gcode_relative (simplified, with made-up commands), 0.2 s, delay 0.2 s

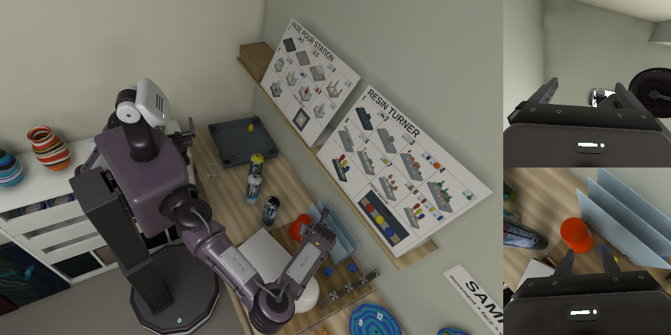R 497 -381 151, 43 31 -85, 57 -82 -1, 50. L 231 184 429, 0 0 100, -95 32 0, 110. Base. Camera -82 -579 1174, 44 45 -78, 78 -61 9

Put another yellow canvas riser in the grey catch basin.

T1 G91 G1 X8.9 Y-25.9 Z-26.1 A0.6 B-0.9 C4.7 S49.9
T2 G91 G1 X0.1 Y-0.3 Z0.0
